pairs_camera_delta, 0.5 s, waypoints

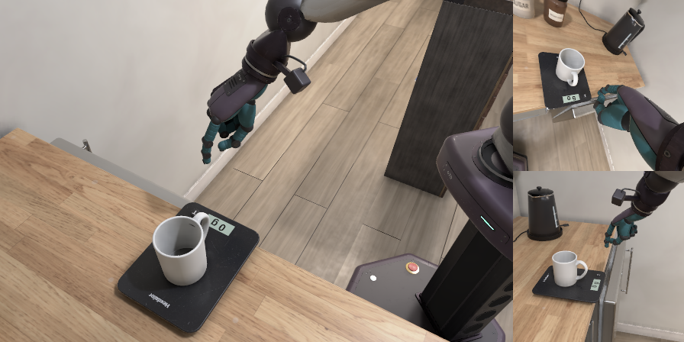R -29 -47 712, 12 65 75, -96 27 -8, 0, tips 33 78 94, 29 110 121, 6 40 64, -10 37 59, -22 37 55. Camera 651, 0 -69 -73

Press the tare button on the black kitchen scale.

position x=+5 y=-5 z=-3 rotation rx=+0.0 ry=+0.2 rz=-0.2 thumb thumb_x=+1 thumb_y=+1 thumb_z=+0 index index_x=+0 index_y=+0 index_z=+0 middle middle_x=+0 middle_y=+0 middle_z=+1 ring ring_x=+0 ring_y=+0 ring_z=+0 little little_x=+1 little_y=+0 little_z=+1
